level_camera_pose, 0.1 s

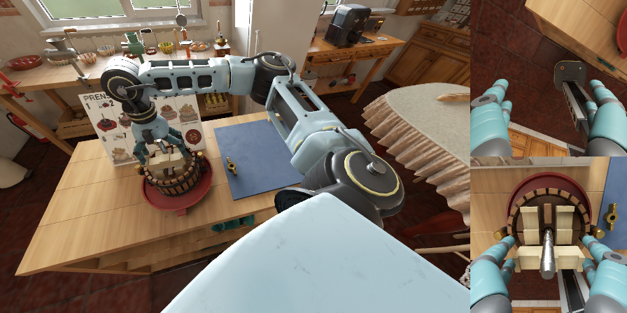R -216 372 304, 0 100 -1, 97 0 26, 96, tips 19 -56 131, 19 56 131, -19 59 130, -19 -59 130. L -412 240 -91, 0 100 0, 72 0 69, 112, tips 19 66 131, 19 -66 131, -19 -66 131, -19 66 131. Base. Head -44 52. Camera 584, 0 79 61, 100 0 0
R446593326500600499597500526096t500500500i500500500m500500500r500500500 L397560227500600500572500569112t500500500i500500500m500500500r500500500 B500500500 E500500

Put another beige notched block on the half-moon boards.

R446594326499600500597501526096m500458500r500543500
